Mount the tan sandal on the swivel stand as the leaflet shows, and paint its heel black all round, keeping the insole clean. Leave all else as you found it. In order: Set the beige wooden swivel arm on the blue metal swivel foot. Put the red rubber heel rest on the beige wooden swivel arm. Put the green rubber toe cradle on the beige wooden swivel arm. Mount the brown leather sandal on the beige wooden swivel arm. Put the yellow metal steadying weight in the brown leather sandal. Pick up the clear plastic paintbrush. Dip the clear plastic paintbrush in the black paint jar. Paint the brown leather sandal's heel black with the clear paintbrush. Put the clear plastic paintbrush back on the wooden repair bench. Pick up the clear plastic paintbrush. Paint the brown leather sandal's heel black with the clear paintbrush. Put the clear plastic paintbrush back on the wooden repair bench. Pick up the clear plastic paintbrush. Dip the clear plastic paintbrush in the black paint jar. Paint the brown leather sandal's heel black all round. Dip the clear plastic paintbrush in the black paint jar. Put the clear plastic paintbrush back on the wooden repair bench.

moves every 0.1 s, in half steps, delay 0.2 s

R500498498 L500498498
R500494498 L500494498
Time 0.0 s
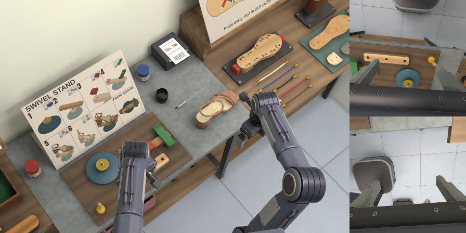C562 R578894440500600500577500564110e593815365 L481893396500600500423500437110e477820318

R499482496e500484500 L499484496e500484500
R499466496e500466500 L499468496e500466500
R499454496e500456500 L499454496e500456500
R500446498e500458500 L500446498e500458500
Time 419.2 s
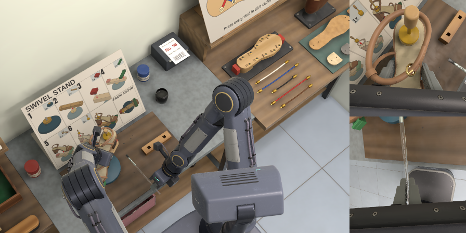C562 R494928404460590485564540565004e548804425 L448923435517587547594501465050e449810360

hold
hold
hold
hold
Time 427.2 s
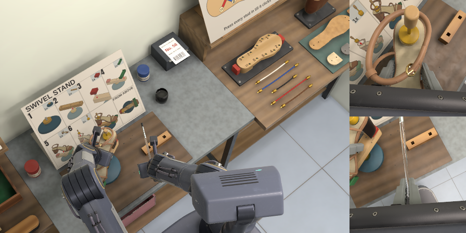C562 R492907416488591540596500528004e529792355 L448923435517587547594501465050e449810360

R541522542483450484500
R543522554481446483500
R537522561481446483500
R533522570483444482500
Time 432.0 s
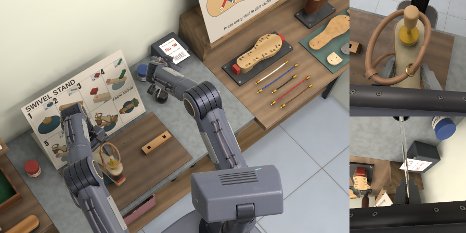C562 R507906519519576562408491539004e530815429 L449923426538587467433501426050e445837377

R446546411457484537500
R438550400455484539500
R431552393453484539500
R429552391455484539500
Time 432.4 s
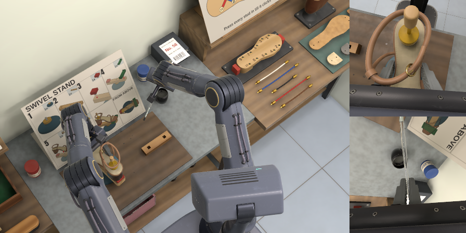C562 R497915502491592537408478533004e546814434 L449923426537587467432501426050e445837377

R434546397461486534500
R452532424471490525500
R468520450480494515500
R487508478491498507500
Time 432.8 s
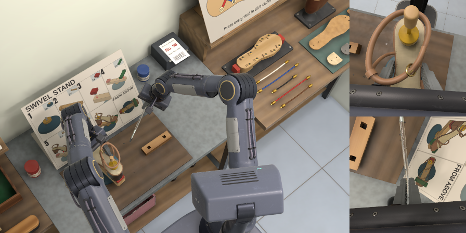C562 R483925481464593506413463532004e556823443 L449923426537587466432501426050e445837377

R497502490
hold
hold
R500500498
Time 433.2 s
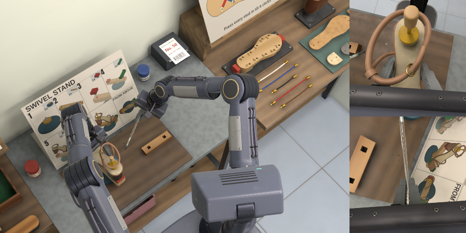C562 R478928475457590497415460533004e558827446 L449923426537587466432501426050e445837377

hold
hold
hold
hold
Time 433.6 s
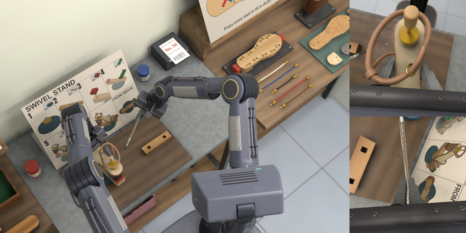C562 R478928475457590497415460533004e558827446 L449923426537587466432501426050e445837377

hold
hold
hold
hold
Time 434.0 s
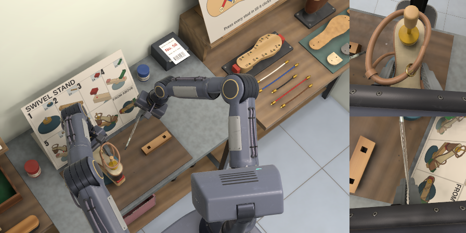C562 R478928475457590497415460533004e558827446 L449923426537587466432501426050e445837377

hold
hold
hold
hold
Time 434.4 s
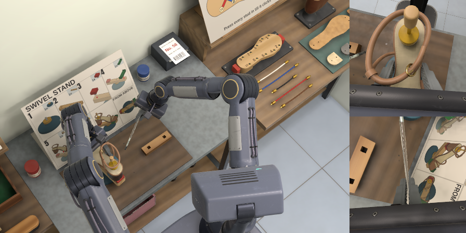C562 R478928475457590497415460533004e558827446 L449923426537587466432501426050e445837377

R495496493497498496500
R474492463489492467500
R453486432480488436500
R437482416485490440500 L501502496500500500500
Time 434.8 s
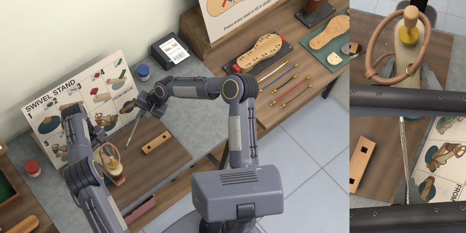C562 R478928475458591496414461533004e557827446 L449923426537587466432501426050e445837377

R441484418492494463500
R477490441498498484500
R511494468
R525498490498500500500
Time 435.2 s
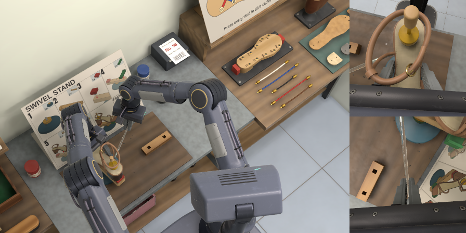C562 R467926460493599485404497529004e532828439 L449923426537587466432500427050e445837377

R522498499
R519500505
R518500509
R515502508
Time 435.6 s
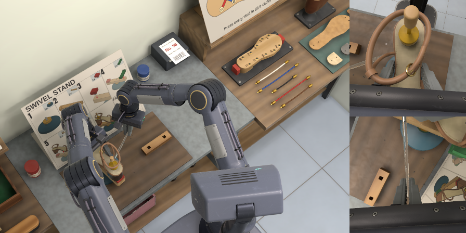C562 R469925456494599484405499531004e533825438 L449923426537587466432500427050e445837377

R511500504
R509500503
R509500503 L500502498
R511500504
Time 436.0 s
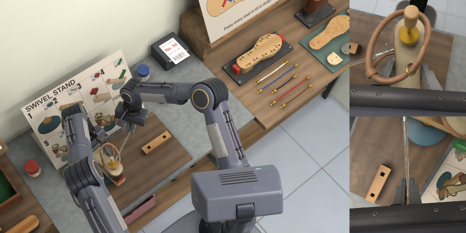C562 R471925458494599484405499531005e535825439 L449923426537587466432500427050e445837377

R511500504
R511500504
R509500505
R494500513
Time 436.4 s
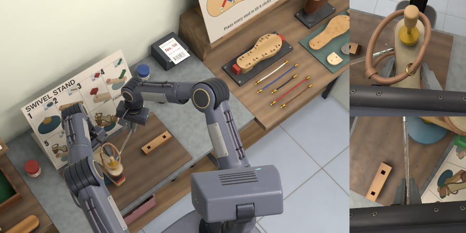C562 R472925460494599484405499531005e535825439 L449923426537586466432500427050e445837377

R477500520
R463496495
R460494464
R483494456
